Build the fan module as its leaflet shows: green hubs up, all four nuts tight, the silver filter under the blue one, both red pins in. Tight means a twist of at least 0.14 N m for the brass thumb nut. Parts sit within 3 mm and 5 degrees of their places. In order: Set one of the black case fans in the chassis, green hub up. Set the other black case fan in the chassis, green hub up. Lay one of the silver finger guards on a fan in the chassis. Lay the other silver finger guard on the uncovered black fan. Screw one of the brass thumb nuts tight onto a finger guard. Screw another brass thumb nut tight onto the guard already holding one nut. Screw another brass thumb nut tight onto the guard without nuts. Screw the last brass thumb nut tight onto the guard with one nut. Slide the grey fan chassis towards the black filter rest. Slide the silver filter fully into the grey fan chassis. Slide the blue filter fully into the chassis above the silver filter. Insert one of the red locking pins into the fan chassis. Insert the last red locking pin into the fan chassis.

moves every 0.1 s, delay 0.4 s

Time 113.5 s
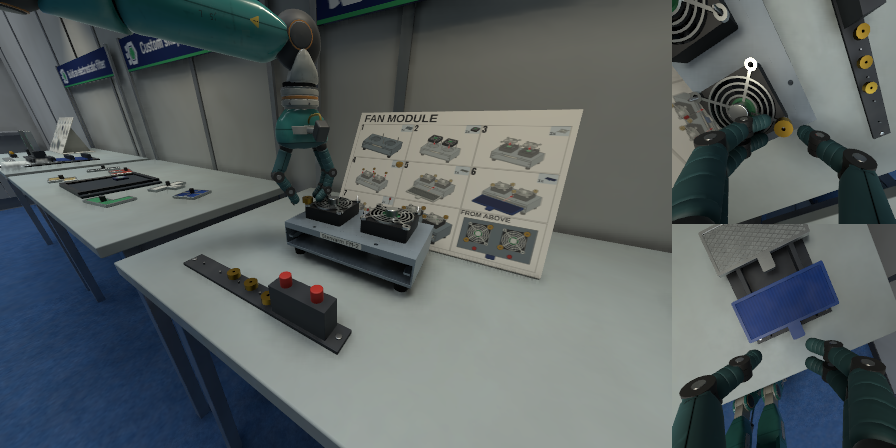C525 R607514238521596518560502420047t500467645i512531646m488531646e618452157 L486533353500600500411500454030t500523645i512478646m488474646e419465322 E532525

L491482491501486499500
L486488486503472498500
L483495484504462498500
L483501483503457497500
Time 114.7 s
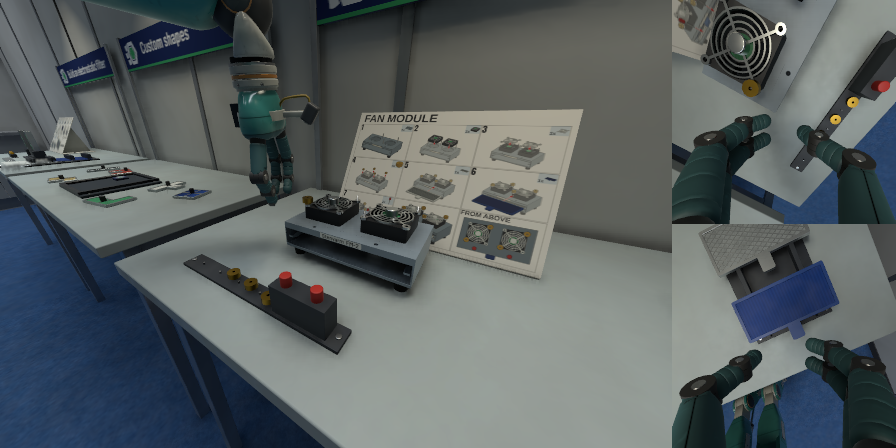C525 R607514238521596518560502420047t500467645i512531646m488531646e618452157 L474529340504599511507511401028t500523645i512478646m488478647e400457313 E532525

L489510490496454495500
L489511490495454496500
L489513489494453497500e496499497
L489515489494453497500e496499497
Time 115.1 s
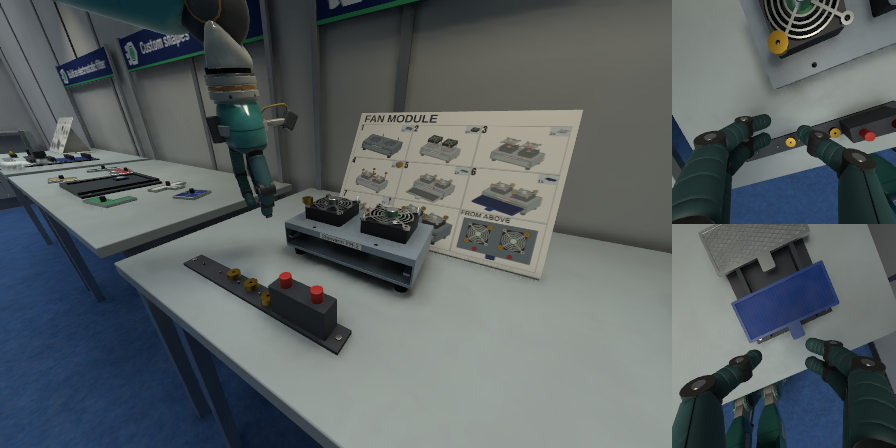C525 R607515238521596518560502420047t500467645i512531646m488531646e618452157 L469532336504599512564507423028t500523645i512478646m488478647e396457310 E532525

L488517489494455498500e496502497
L487520488494457500500e496505498
L490521490496469500500e498505499
L493523492498484501500
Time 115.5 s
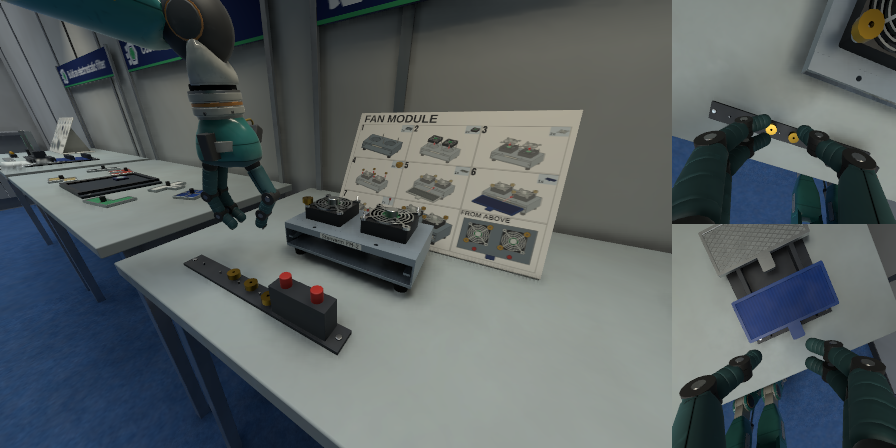C525 R607515238521596518560502420047t500467645i512531646m488531646e618452157 L464538331502600507598499483028t500523645i512478646m488478647e394458308 E532525

L496515496499494500500
hold
hold
L500500500
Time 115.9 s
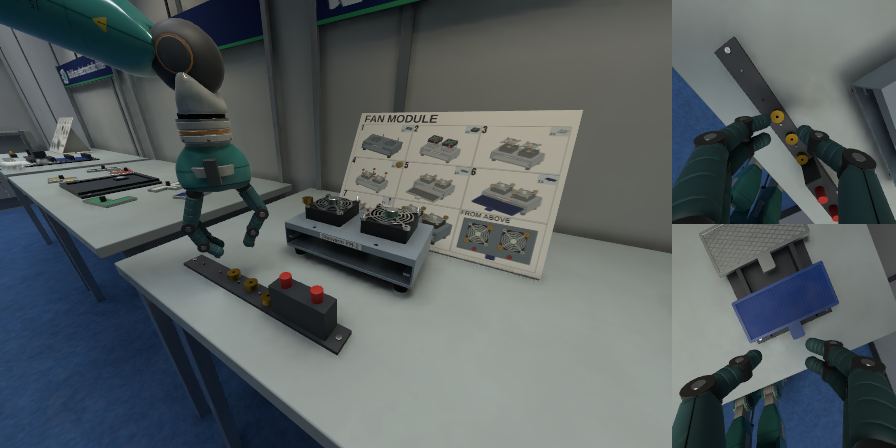C525 R607515238521596518560502420047t500467645i512531646m488531646e618452157 L459547326501600501590499544028t500523645i512478646m488478647e392460308 E532525

hold
hold
hold
L500505501500497501500
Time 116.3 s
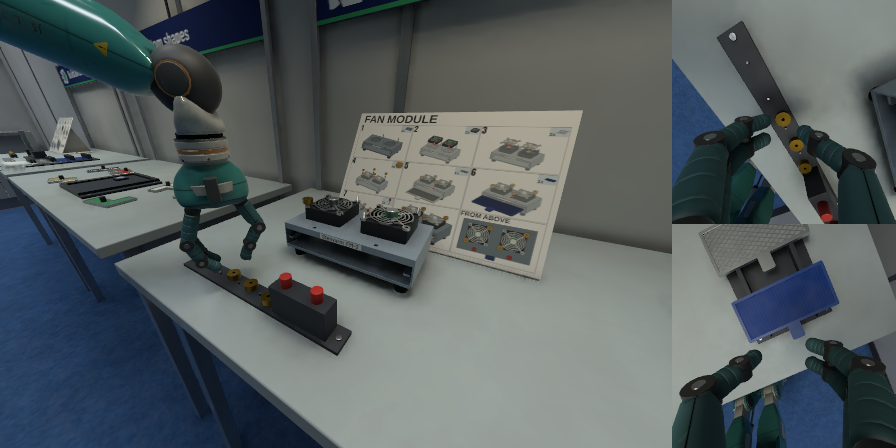C525 R607515238521596518560502420047t500467645i512531646m488531646e618453157 L458550325501600500589499546028t500523645i512478646m488478647e392460307 E532525

L500510501500494501500
L500513500500495501500
L500513500500497500500
L500511500
L500509500
L500506500
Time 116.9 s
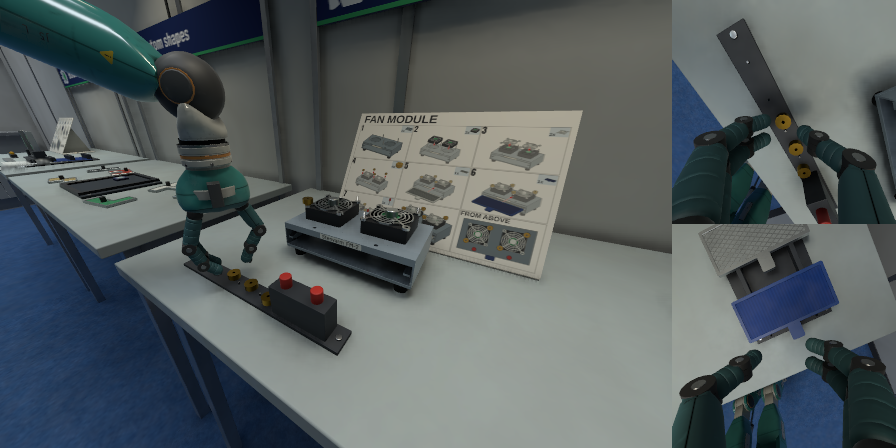C525 R607515238521596518560502420047t500467645i512531646m488531646e618453157 L458552325500600500587500550028t500523645i512478646m488478647e393462308 E532525

hold
hold
hold
Lt500495500i500505500m500505500
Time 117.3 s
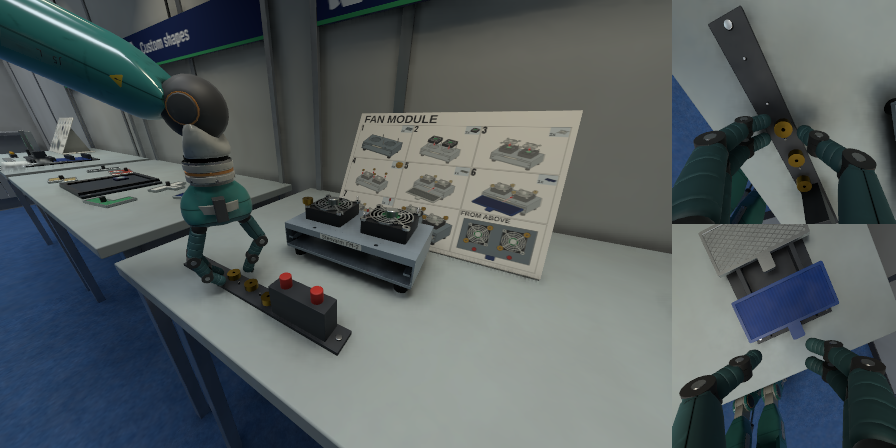C525 R607515238521596518560502420047t500467645i512531646m488531646e618453157 L458557325500600500585500552028t500523645i512478646m488478647e394465309 E532525

hold
Lt500495500i500505500m500505500
Lt500495500i500505500m500505500
Lt500495500i500505500m500505500
Lt500495500i500505500m500505500
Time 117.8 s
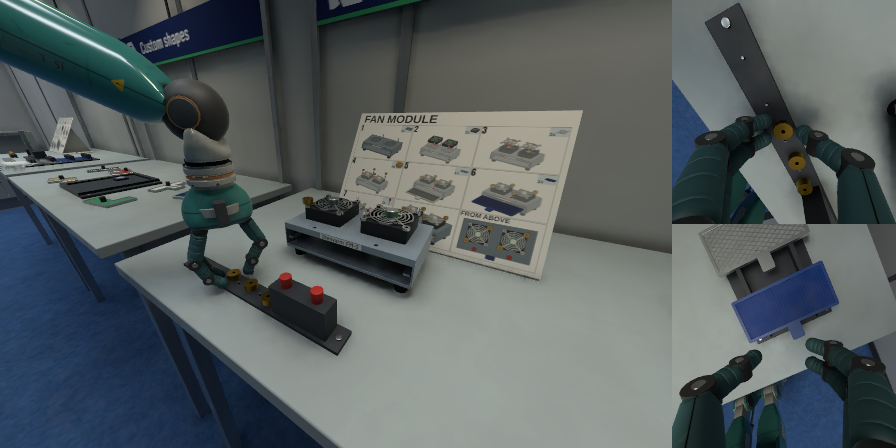C525 R607515238521596518560502420047t500467645i512531646m488531646e618453157 L458558325500600500585500552024t500521645i512480647m488480647e394465309 E532525

Lt500501500i500501500m500505500
Lt500501500m500506500
Lt500495498i500504499m500503499
Lt500489497i500506498m500503498
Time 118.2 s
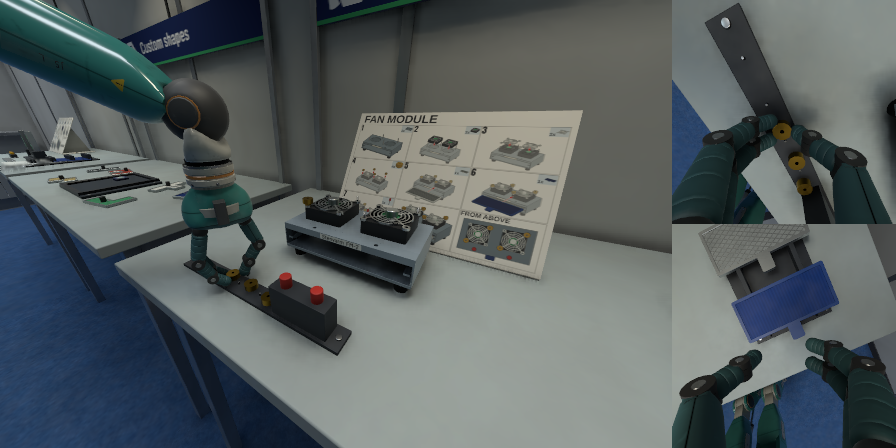C525 R607515238521596518560502420047t500467645i512531646m488531646e618453157 L458558325500600500585500552013t500515646i512485647m488486647e394465309 E532525

Lt500491497i500505498m500502498
Lt500492497i500506498m500504498
L500498500m500506498
L500493500
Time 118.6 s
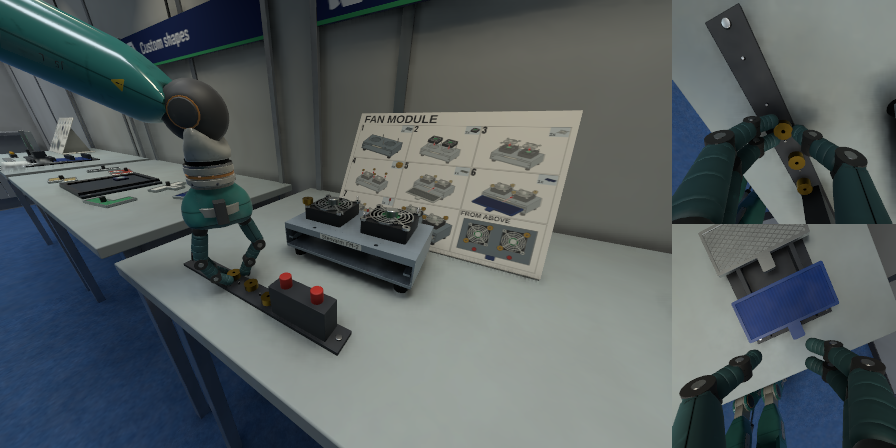C525 R607515238521596518560502420047t500467645i512531646m488531646e618453157 L458558325500600500585500552011t500516646i512486647m488488647e394465309 E532525

L502488501i500507497
L503484501501499500500
L508477504502491499500
L516469510505477497500
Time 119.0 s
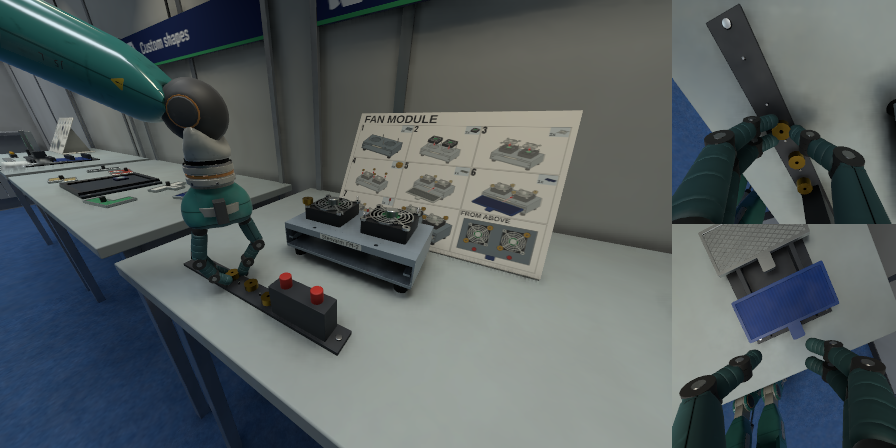C525 R607515238521596518560502420047t500467645i512531646m488531646e618453157 L458556325500600500585500552010t500514645i512485647m488487647e393464309 E532525

L522468513508465494500
L524472513509459491500
L525476513508457489500
L525480514507456488500t500491496i500508497m500507497e510498507
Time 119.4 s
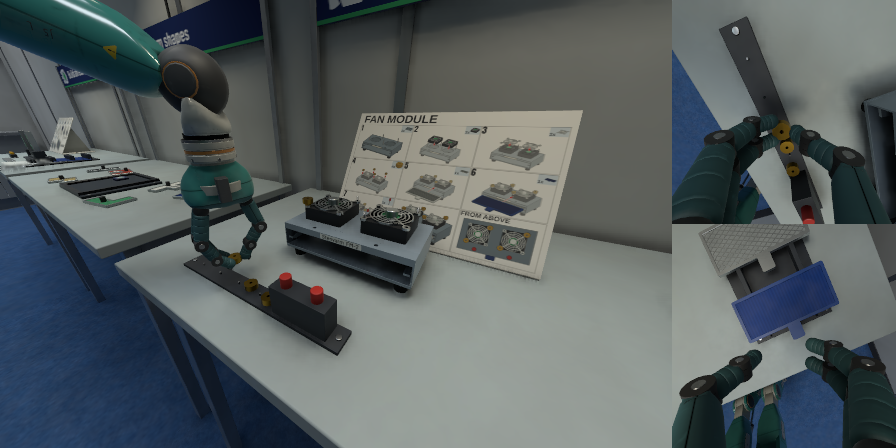C525 R607515238521596518560502420047t500467645i512531646m488531646e618453157 L461548327501600503579498561010t500514645i512486646m488488647e393462308 E532525

L524483514504455487500t500490496e514500509
L525484515501455486500t500489496i500509497m500508497e515503510
L526485516498454487500e519505512
L527486516495454488500e523506513
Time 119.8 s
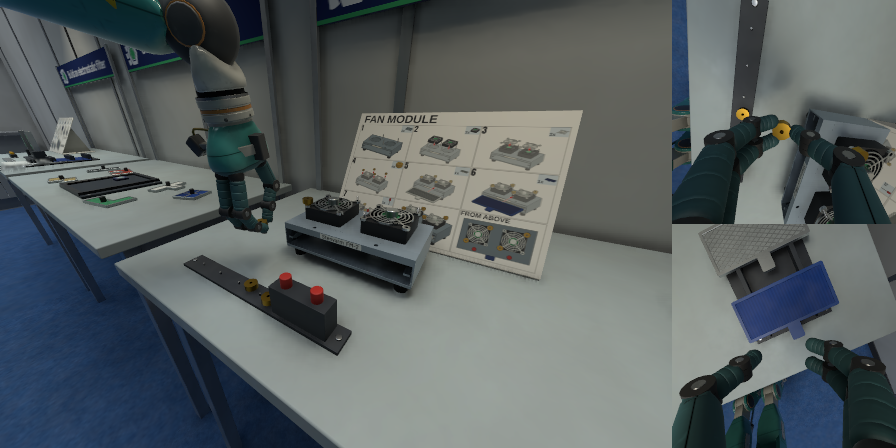C525 R607515238521596518560502420047t500467645i512531646m488531646e618453157 L471536333508598518528480594010t500514645i512486646m488488647e395460310 E532525

L527489516492454490500e528507515
L527491517489454492500e532508515
L529492518488455494500e538508515
L531491520488456497500e544506514
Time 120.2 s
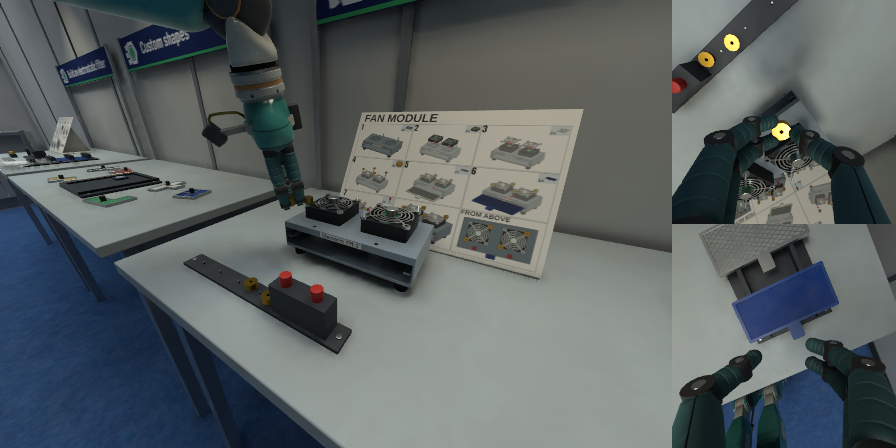C525 R607514238521596518560502420047t500467645i512531646m488531646e618452157 L483529340511596525459481589009t500513645i512486646m488488647e402460314 E532525

L533498521487458500500t500491496i500508497m500506497e551508513
L537501523488460501500t500493497i500507498m500506498
L533506521491470501500m500505498
L522512514496486501500m500506498
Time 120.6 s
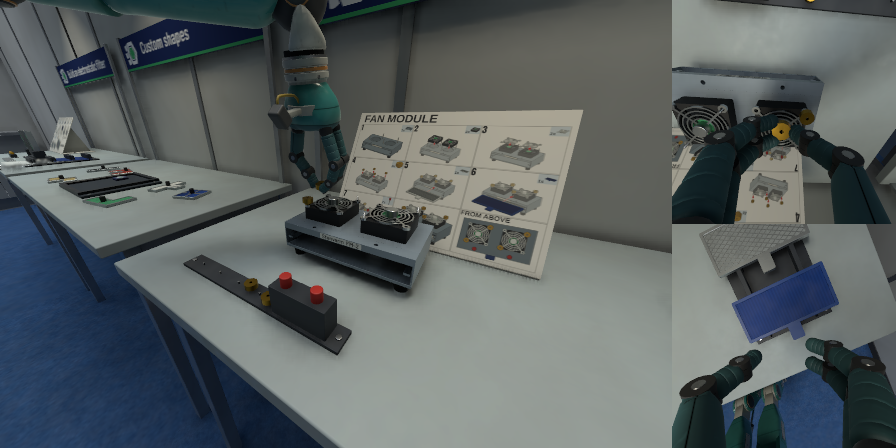C525 R607514238521596518560502420047t500467645i512531646m488531646e618452157 L495525348506599515410499544009t500513645i512486647m488488647e416464321 E532525

L511512508499496501500m500505498
L505507504
hold
hold
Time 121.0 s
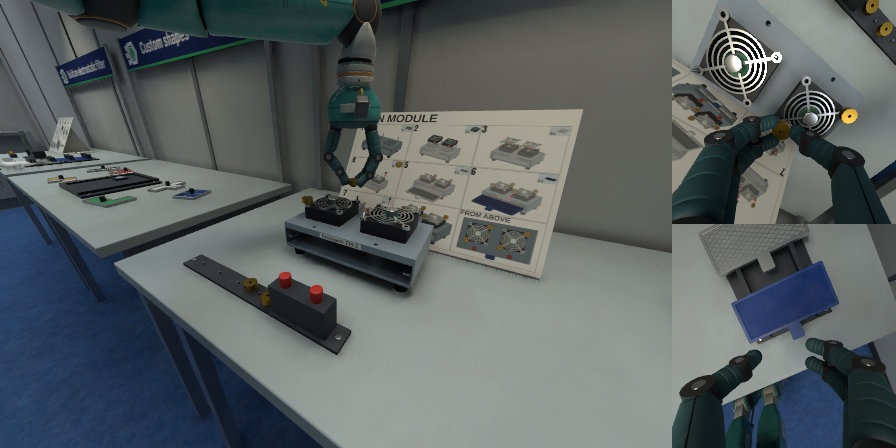C525 R607515238521596518560502420047t500467645i512531646m488531646e618452157 L510527356500600499400500494010t500514645i512486647m488488646e442468325 E532525

hold
hold
hold
hold
L500501501500498500500
